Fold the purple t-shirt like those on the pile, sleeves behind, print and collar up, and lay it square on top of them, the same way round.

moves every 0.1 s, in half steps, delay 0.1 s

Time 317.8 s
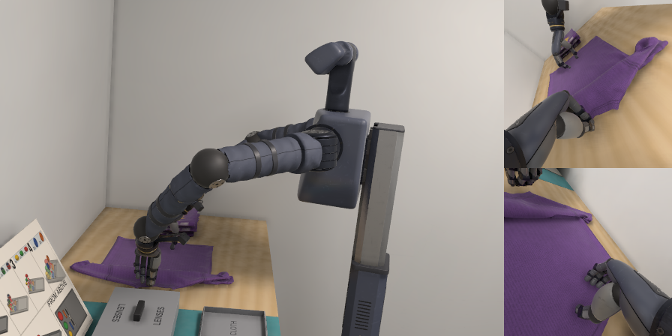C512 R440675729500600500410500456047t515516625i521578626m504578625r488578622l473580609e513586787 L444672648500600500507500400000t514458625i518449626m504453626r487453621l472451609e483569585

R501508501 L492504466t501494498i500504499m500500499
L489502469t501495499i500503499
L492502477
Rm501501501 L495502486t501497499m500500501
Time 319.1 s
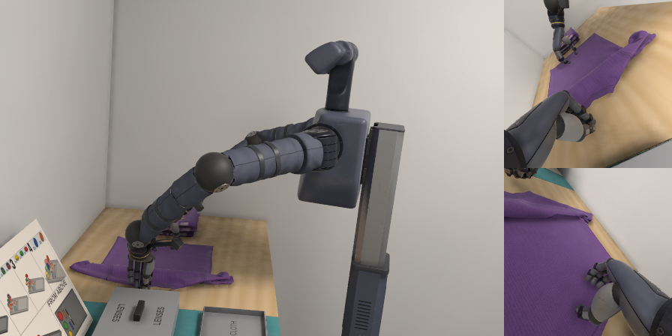C512 R440675729500600500410500456047t515516624i521578625m505578625r488578622l473580609e513586787 L441672639500600500505500400000t514460625i521451625m504450625r487449621l472447609e486570582

Rt500501501 Li500499500
Lt501496499
hold
hold
Rt501501500
Li500498500
Rm500500501
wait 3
Rm500501500 Li501498500
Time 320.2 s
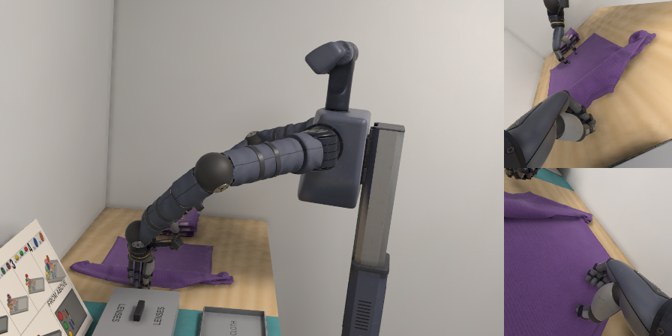C512 R440675729499600500410499456047t515516625i521578625m504578625r488578622l473580609e513586787 L441672639500600500505500400000t514460625i522451625m504450625r487449621l472447609e486570582

hold
Lt500497498
Lt500498499
Lt500497499
L500498503t501495499
L503494509t501495499i500498500
L504490518t501496499
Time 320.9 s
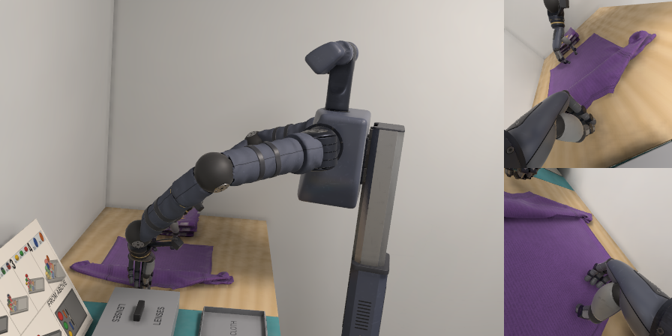C512 R440675729499600500410500456047t515516624i521578625m504578625r488578622l473580609e513586787 L441672639500600500505500400000t514460625i522451625m504450625r487449621l472447609e486570582

Ri500501500 L506486527500498500500t501497499e499498499
L509486533
L509488536
L509494541
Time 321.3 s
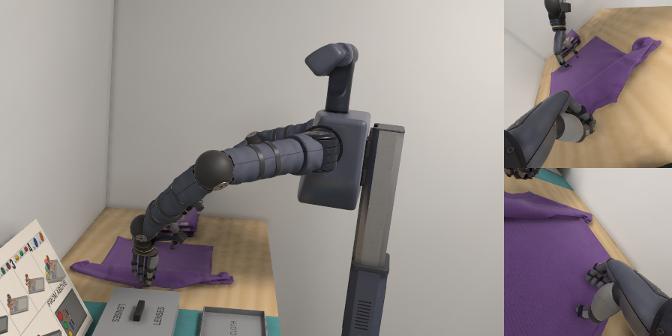C512 R440675729499600500410500456047t515516624i521578625m504578625r488578622l473580609e513586787 L443669645500600500506500400000t514460625i521451625m504450625r487449621l472447609e486569582

L509502544
L509506544
L509510538
L506516530
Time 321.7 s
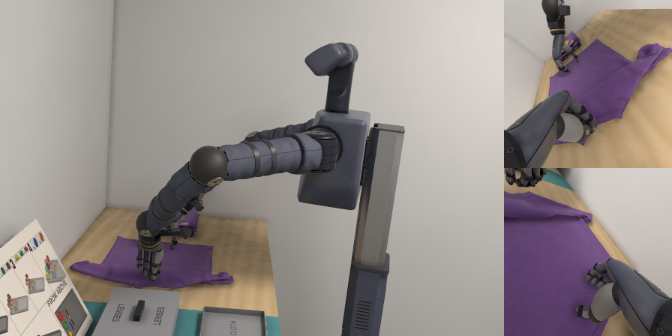C512 R440675729499600500410500456047t515516624i521578625m504578625r488578622l473580609e513586787 L445669654500600500506500400000t514460625i521451625m504450625r487449621l472447609e482568586

L505522520
L503520511
L500516506
hold
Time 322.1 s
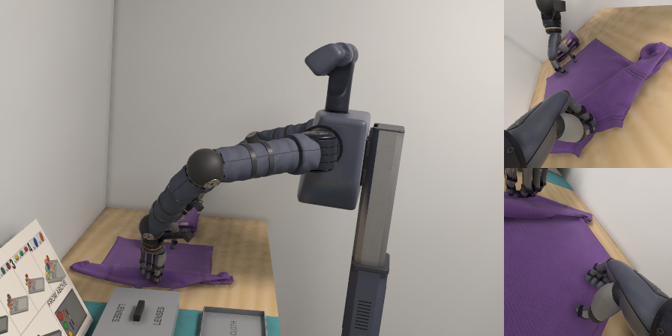C512 R440675729499600500410500456047t515516624i521578625m504578625r488578622l473580609e513586787 L446673658500600500506500400000t514460625i521451625m504450625r487449621l472447609e480570589

Ri500500499 L499504501
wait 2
Ri500500501
Rt501501499m501501500
hold
L500502500
Rt500501500
L500504500
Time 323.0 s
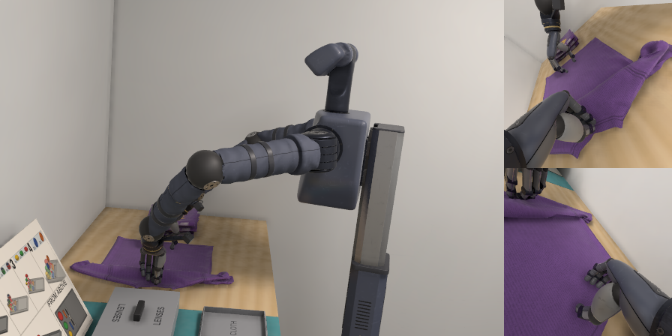C512 R440675729499600500410499456046t516516624i521578626m505578625r488578622l473580609e513586787 L446674658500600500506500400000t514460625i521451625m504450625r487449621l472447609e480571590

Rm499501501
Rt500501501 Lt501489497i500505498m500505499r500504500l500504500
L497502500t502481494i499509496m501507498
L497502494t503476491i498511495m501508497
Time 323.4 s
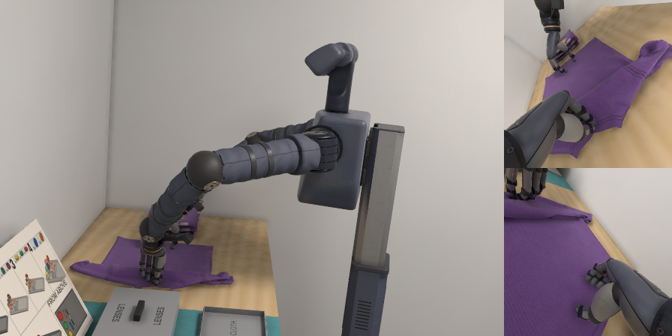C512 R440675729499600500410499456046t515516624i521578626m504578625r488578622l473580609e513586787 L446674658500600500506500400000t513459625i522452625m504451625r487451621l472449609e480571590

L496504487t504476491l501501500
L493504481i498510496
L493504476
Ri500500499 L492504472t505477492
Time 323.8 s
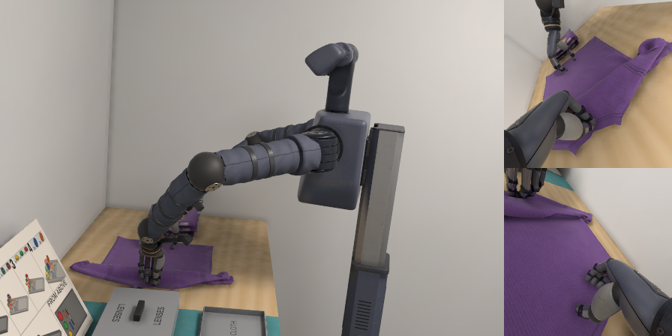C512 R440675729499600500410499456046t515517625i521578626m504578626r488578622l473580609e513586787 L445675655500600500506500400000t513457624i520451625m504451626r487453621l473451609e482572588

Rt500499500 L492504472i499513494
Rm500500499 L494506473
L492506472t505478491
Ri500500501 L492504472
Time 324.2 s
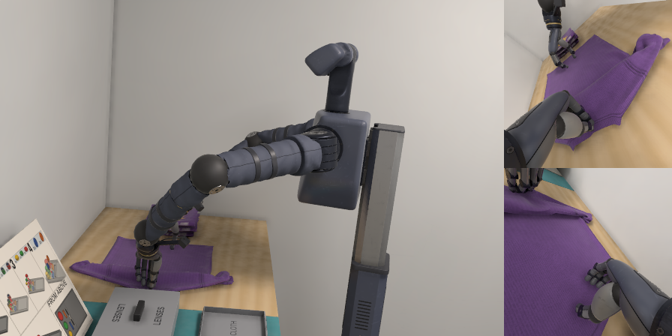C512 R440675729499600500410499456046t515516624i521578625m504578625r488578622l473580609e513586787 L444675649500600500506500400000t512457625i517450625m504451626r487453621l473451609e484573585

L492504472
Rm500500501 L494506473
L494506473
L496506482
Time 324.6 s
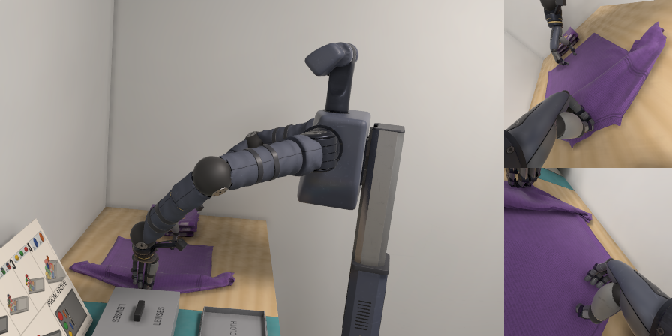C512 R440675729499600500410500456046t515516624i521578626m504578625r488578622l473580609e513586787 L442675644500600500506500400000t512457625i517450625m504451626r487453621l473451609e485573583

hold
hold
Rt500499500
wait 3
Ri500500499
R501508504t500499500
R501508510
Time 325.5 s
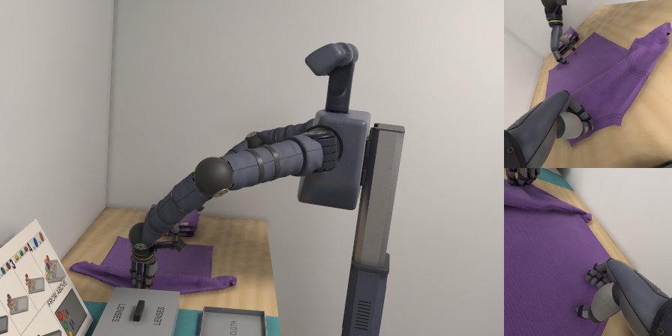C512 R440675729499600500410499456046t515516624i521577625m504578625r488578622l473580609e513586787 L442675643500600500506500400000t512457625i517450625m504451626r487453621l473451609e486573582

R501508516t499498500
R501508521
R499508525i500500501
R499506528
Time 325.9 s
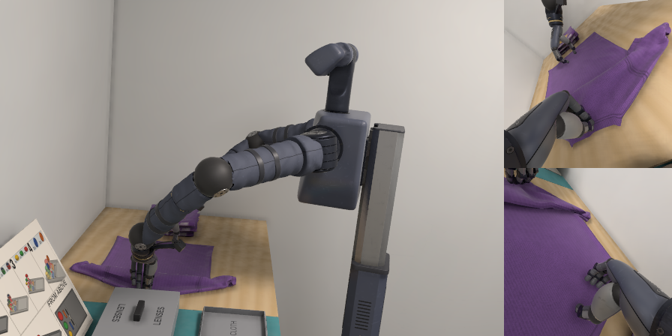C512 R440675732499600500410499456047t516516624i521578625m504578625r488578622l473580609e514586788 L442675643500600500506500400000t512457625i517450625m504451626r487453621l473451609e486573582

R499506528
R499508528
R498508527
R499506528
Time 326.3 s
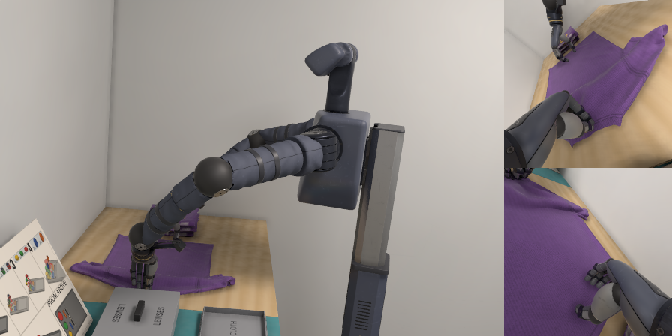C512 R440675737499600500410499456047t515515624i521578626m504578625r488578622l473580609e515585790 L442675643500600500506500400000t512457625i517450625m504451626r487453621l473451609e486573582

R499506525
Rt498499500
hold
hold
